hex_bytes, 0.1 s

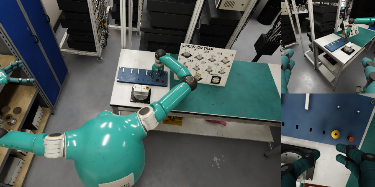R 181 1165 941, 0 100 0, 99 0 17, 29, tips 0 -24 145, 12 23 147, -12 22 147. L -562 821 667, 71 34 61, 66 -2 -75, 126, tips 0 75 145, 12 -74 147, -12 -74 147. Base. Camera 1272, 4 83 56, 100 -5 0

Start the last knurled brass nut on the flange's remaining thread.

8378388488007FF711C4F800800800800800800800800800800800800800800800000800800800800800800800800800800800800
